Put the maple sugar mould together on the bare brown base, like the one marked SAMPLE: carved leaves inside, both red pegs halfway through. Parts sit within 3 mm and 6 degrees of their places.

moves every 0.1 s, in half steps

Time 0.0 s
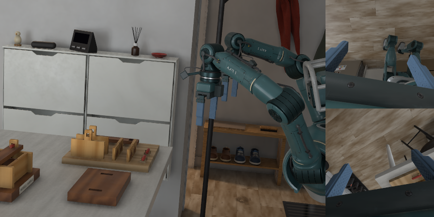C512 R570597758500600500459500409110e638565781 L541602674499600500541500591110e592574625

hold
R500496500 L500496500
R500486500e500486500 L500486500e500486500
R500474500e500472500 L500474500e500472500
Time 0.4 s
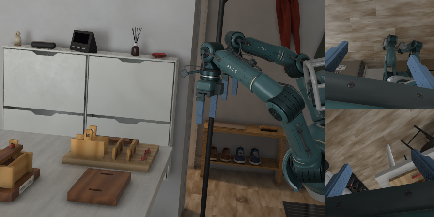C512 R570595758500600500459500409110e638564781 L541599674499600500542500591110e592573625

R500462500e500460500 L500462500e500460500
R500452500e498458498 L500452500e500456502
R500446500e498456498 L500446500e500454504
R500450500e498458498 L500450500e500454504
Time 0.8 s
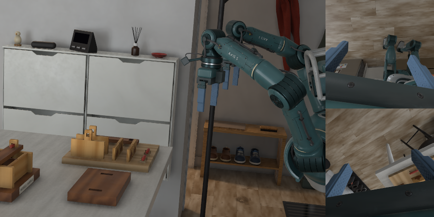C512 R570585758500600500459500409110e638555781 L541589674499600500541500591110e592564626

R500456500e500458498 L500456500e500456502
R500460500e500458500 L500460500e500460498
R500460500e500458502 L500460500e500460498
R500460500e500458502 L500460500e500458500
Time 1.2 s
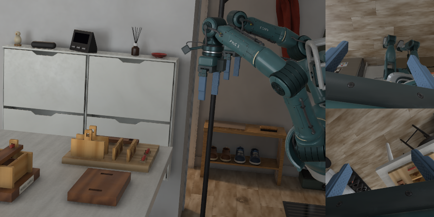C512 R570576758500600500459500409110e638546781 L541580674499600500541500591110e592556626

R500460500e500458500 L500460500e500458500
R500458500e500458498 L500458500e500458500
R500458500e500458500 L500458500e500458500
R500458500e500458500 L500458500e500458500
